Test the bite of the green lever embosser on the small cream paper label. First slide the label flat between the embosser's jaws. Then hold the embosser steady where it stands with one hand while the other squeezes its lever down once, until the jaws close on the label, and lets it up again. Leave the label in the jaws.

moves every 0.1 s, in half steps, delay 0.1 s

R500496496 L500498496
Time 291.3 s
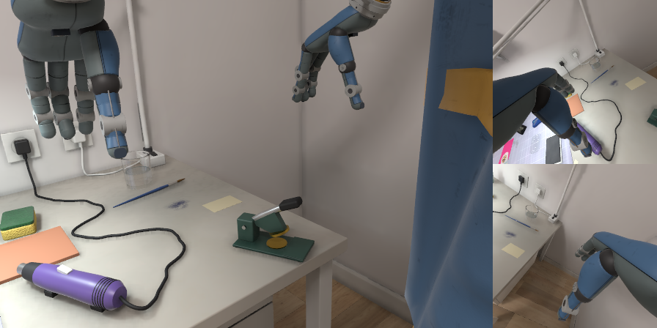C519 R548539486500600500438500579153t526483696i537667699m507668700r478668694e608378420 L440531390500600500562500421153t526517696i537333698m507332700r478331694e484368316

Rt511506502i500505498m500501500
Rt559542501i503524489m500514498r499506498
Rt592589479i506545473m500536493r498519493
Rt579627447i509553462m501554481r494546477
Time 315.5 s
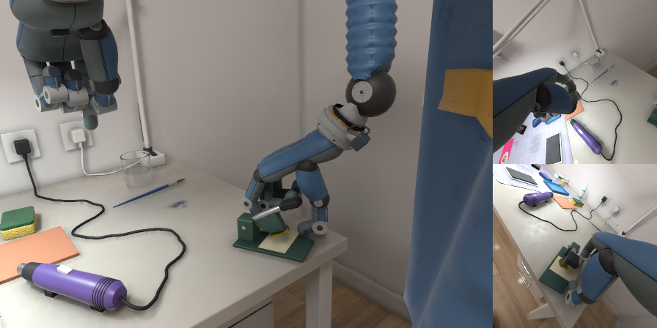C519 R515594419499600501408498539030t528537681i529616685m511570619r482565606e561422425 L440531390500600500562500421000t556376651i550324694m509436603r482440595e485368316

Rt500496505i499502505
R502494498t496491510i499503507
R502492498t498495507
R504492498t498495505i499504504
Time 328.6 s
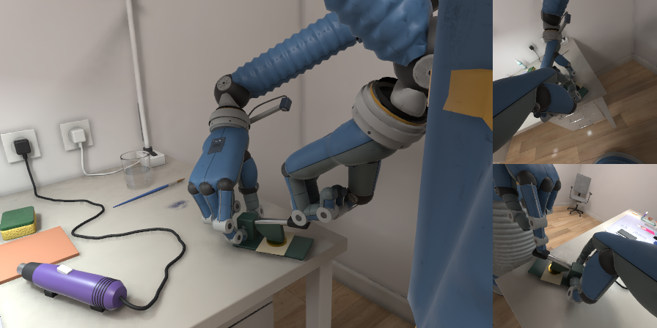C519 R494594416521597487454498411012t529547675i532599678m511572601r481568590e582481442 L532576382505600501568497427000t556376651i551322692m509436603r482440595e478431356

L499536484i499512504
Li498513505
Li498514505
hold
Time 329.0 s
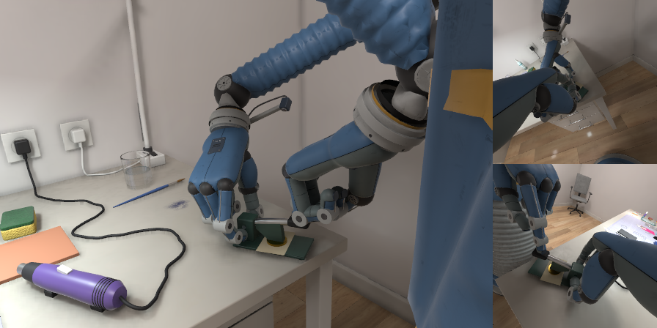C519 R494594416521597487454498411012t529547675i532599678m511572601r481568590e582481442 L533577382504600502568499427000t556376651i551321692m509436603r482440595e479432357

Li498516505
Li498516506
Li498517506
hold
L497530484i498517506
L497522486i497518506
L497512488
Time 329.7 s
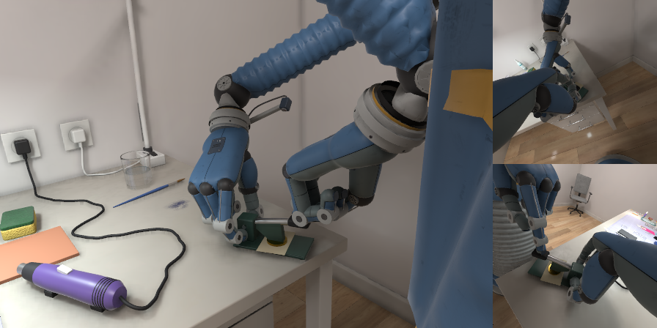C519 R494594416521597487454498411012t529547675i532599678m511572601r481568590e582481441 L533577382504600502568499426000t556376651i551322693m509436603r482440595e479432357

L496496490i497518506
Rt503511497r500501500 L496482492i497518506
L494470492i497518505
L492462494
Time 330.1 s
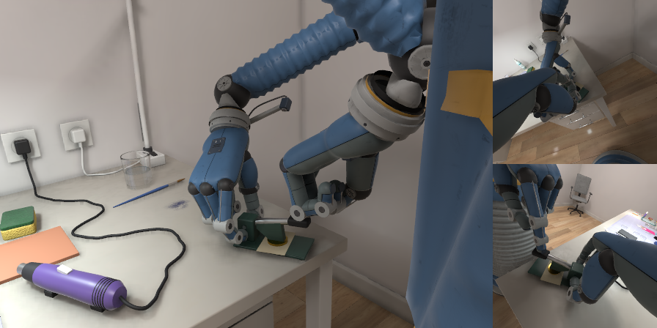C519 R495594416521597487454498411012t529547675i532599678m511572601r481569590e582481442 L532574382505600498568495427000t556376651i550325694m509436603r482440595e477429355

L488460495
L484458497i498513504
L480460501i498511503
L480456499i499509503
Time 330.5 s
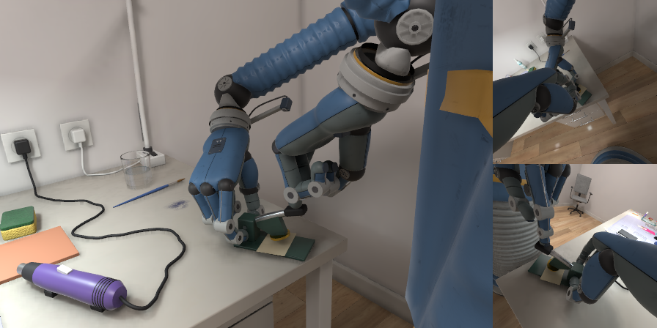C519 R495594416521597487454498411012t530547675i532599678m511572601r481569590e583481442 L530567383507600495568491427000t556376651i549330695m509436603r482440595e473421351

L482450495i499508502e456462462
Rt501506499i501494498 L487442485i499506502
Rt499500500i500499500 L487438471i500504501
Rt500498500i500501500 L490434462i501491498
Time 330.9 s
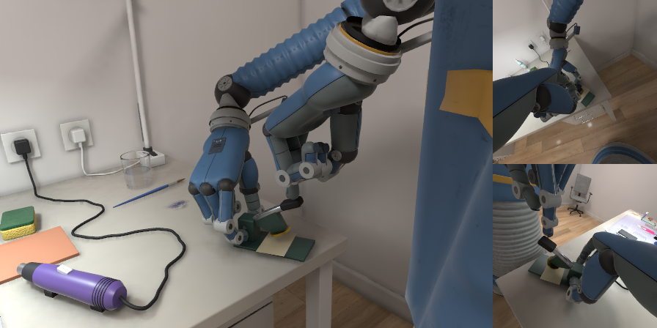C519 R495594416521597487454498411013t530547675i533599678m511572601r481569590e583480442 L527559382509599491568487427000t556376651i548337697m509436603r482440595e468415346

Rt500497500i500503500 L490436450i502488496
Rt500497500i499504500 L490438446
Rt500492502i499510500m500499505r500498504 L490438444i501495498
Rt499492503i498511501m500498511r500497509 L490446448
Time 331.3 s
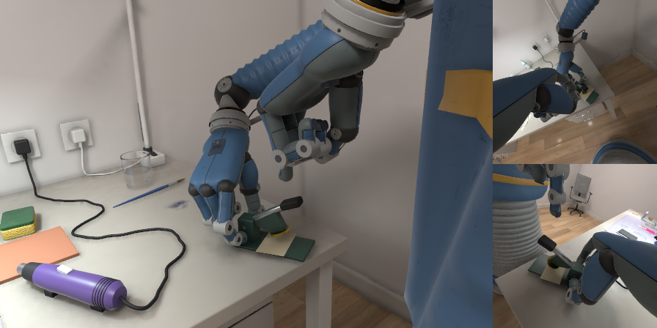C519 R495594416521597487454498411020t530542676i532605678m511571602r481568591e582481442 L525549375510599491567487427000t556376651i550325693m509436603r482440595e464404338

Rt499495502i498508502m500497512r500496510 L494456456
R500496498m500500510r500499509 L495470468
Rm500501507r500499507
R496490500t500499501m500501505r500500505
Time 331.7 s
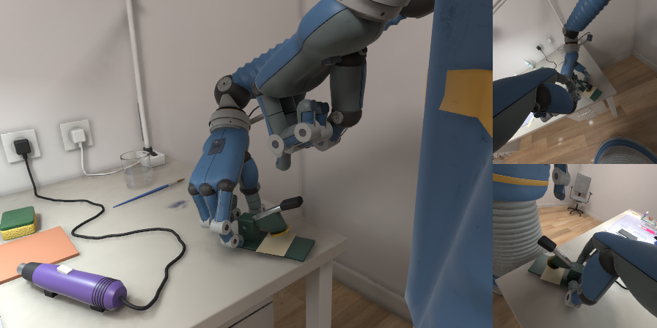C519 R495594416521597487454498411028t529538677i530613680m511569615r482565602e582481442 L524543369510599491567487427000t556376651i550324693m509436603r482440595e463400334

R492478502
R488462503
R486446505m500500501
R488430509502502500500
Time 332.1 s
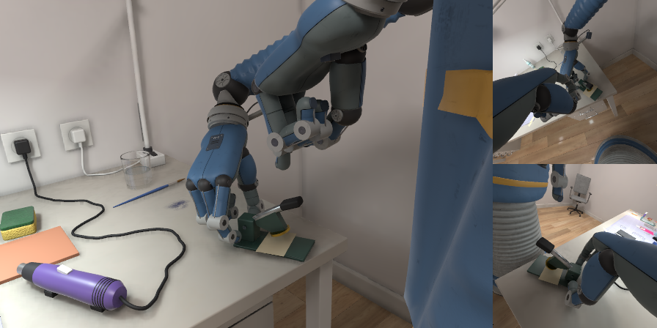C519 R493591416521597487454498411029t529537678i530613680m511570619r482565606e582479442 L524543369510599490567486427000t556376651i550324693m509436603r482440595e462399334

R493416518502504500500
R505410530502512502500t499497508i497508515
R518414543502522504500t498489518i497509518
R532422555502532504500t497487517e588456538
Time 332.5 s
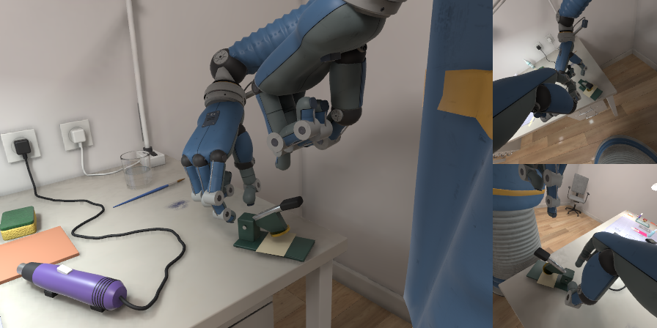C519 R493578420519597488450499413038t528532688i527621694m511570620r482565606e586469446 L524543369510599490567486427000t556376651i550324693m509436603r482440595e462399334

R539428566502540506500t498494509i499501504
R537436562502540506500t499499502
R532448551500536504500
R521464533500524502500t500502499
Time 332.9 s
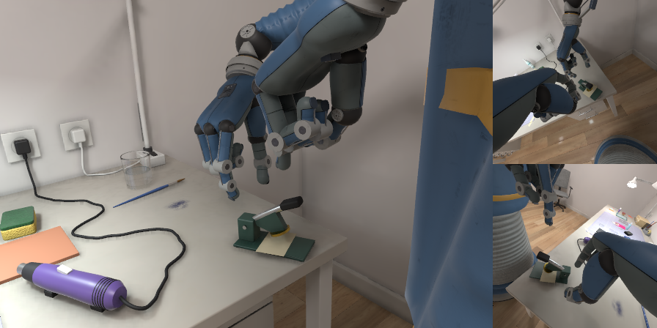C519 R497569429514598486435498424044t526526697i526623698m511570620r482565606e599463451 L524543369510599490567486427000t556376651i550324693m509436603r482440595e462399334

R511480517t500501500
hold
hold
hold
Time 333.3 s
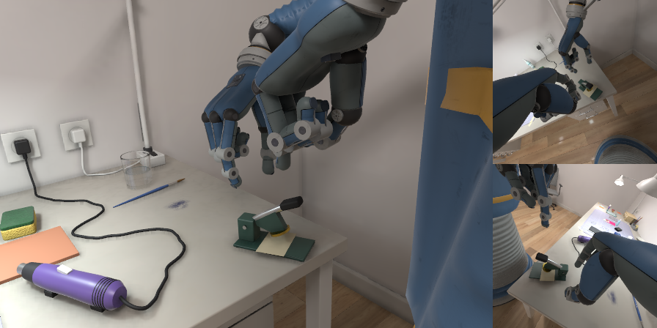C519 R499566433512598485429498430044t526527697i526623698m511570620r482565606e607460453 L524543369510599490567486427000t556376651i550324693m509436603r482440595e462399334

hold
hold
hold
hold
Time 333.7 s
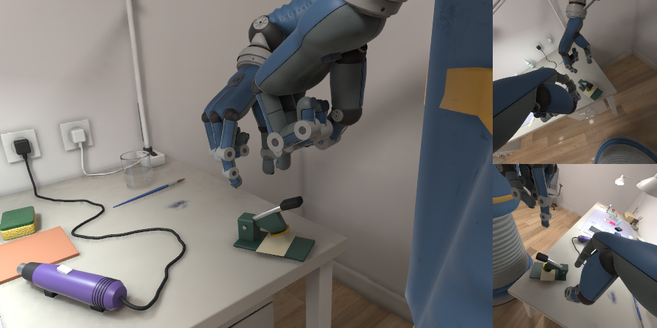C519 R499565433512598485429498429044t526527697i526623698m511570620r482565606e607460453 L524543369509599490567486427000t556376651i550324693m509436603r482440595e462399334

hold
hold
hold
hold
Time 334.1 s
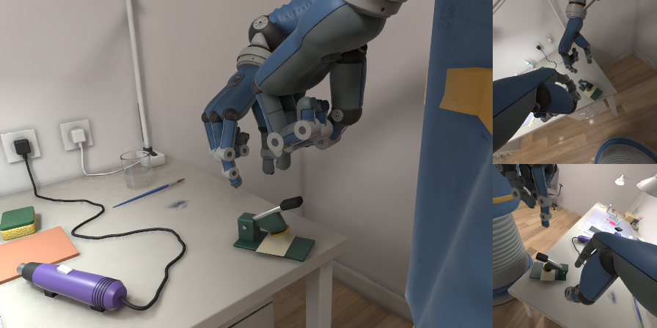C519 R499565433512598485429498429044t526527697i526623698m511570620r482565606e607460453 L524543369509599490567486427000t556376651i550324693m509436603r482440595e462399334

hold
hold
hold
hold
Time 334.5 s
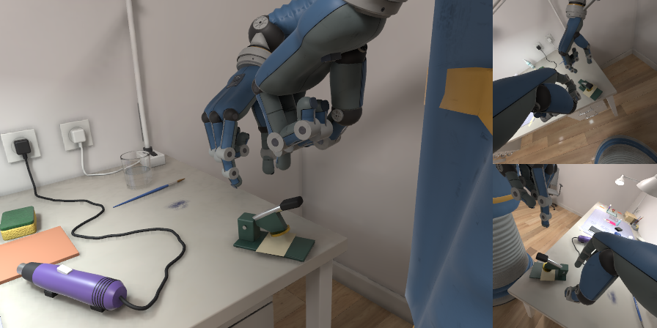C519 R499565433512598485429498429044t526527697i526623698m511570620r482565606e607460453 L524543369509599490567486427000t556376651i550324693m509436603r482440595e462399334

done
